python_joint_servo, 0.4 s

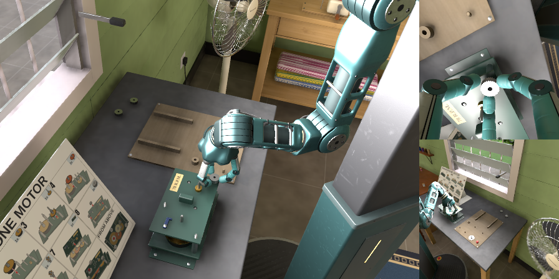R joints -90 -5 119 -43 -110 -103, 153 272 97, 0 0 -100, -100 7 0, 28, tips 0 -23 152, 18 11 151, -19 11 151. Torso joints 751. Base. Camera -434 617 892, 63 -34 -70, -40 -91 9
arm.servo_j([-1.566, -0.089, 2.083, -0.753, -1.916, -1.797])
arm.gripper.move(0.028)
arm.move_thumb(0.000, -0.023, 0.152)
arm.move_index(0.018, 0.011, 0.151)
arm.move_middle(-0.019, 0.011, 0.151)
torso.move(0.751)
base.move(0.000, 0.000, 0.000)

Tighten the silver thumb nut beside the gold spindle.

arm.servo_j([-1.472, -0.243, 2.221, -0.442, -1.421, -2.471])
arm.gripper.move(0.030)
arm.move_index(0.020, 0.012, 0.152)
arm.move_middle(-0.021, 0.011, 0.152)
